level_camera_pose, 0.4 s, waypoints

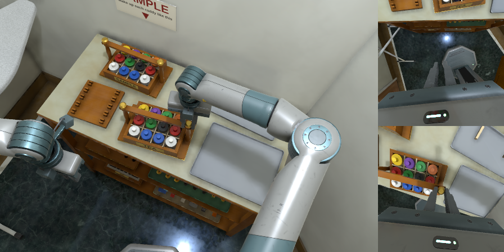R 30 934 451, 0 100 0, 98 0 -18, 23. L -302 839 238, 0 100 0, 96 0 -29, 17. Base. Camera 1087, 3 90 43, 100 -3 0
R508734363500600500598500482023 L425710310500600500596500471017 B500500500

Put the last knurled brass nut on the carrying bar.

R507734363500600500542500409000
